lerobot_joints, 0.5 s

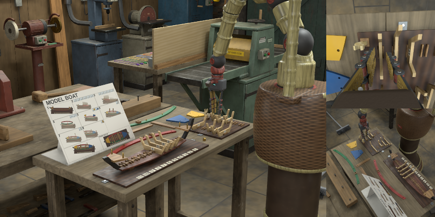R joints 16 34 38 88 0 19 73, 543 -147 53, 0 0 -100, -100 -2 0, 26. Torso joints 413. Camera -837 1945 828, 62 -73 -29, -77 -64 0
{"j1.pos": 16.1, "j2.pos": 34.1, "j3.pos": 38.0, "j4.pos": 88.3, "j5.pos": 0.3, "j6.pos": 19.5, "j7.pos": 72.5, "grip.pos": 19, "t1.pos": 413.5}

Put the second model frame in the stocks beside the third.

{"j1.pos": 16.0, "j2.pos": 36.5, "j3.pos": 38.7, "j4.pos": 86.8, "j5.pos": 0.4, "j6.pos": 17.9, "j7.pos": 72.6, "grip.pos": 19, "t1.pos": 413.4}
